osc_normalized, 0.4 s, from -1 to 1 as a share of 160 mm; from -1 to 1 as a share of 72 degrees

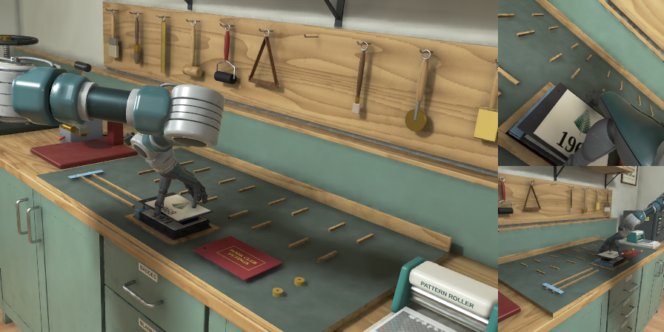R 425 -336 74, -1 6 -100, 90 -43 -4, 96, tips 12 -12 123, 24 127 113, 3 114 126, -15 127 112, -27 75 110. Base. Camera -765 -840 612, 92 24 -31, 27 -96 6

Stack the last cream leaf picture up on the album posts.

[0.009, 0.036, -0.049, 0.000, 0.000, 0.000, -1.00, 0.000, 0.000, 0.000, 0.000, 0.000, 0.000, 0.000, 0.000, 0.000, 0.000, 0.000, 0.000, 0.000, 0.000, 0.000, 0.000, 0.000, 0.000]
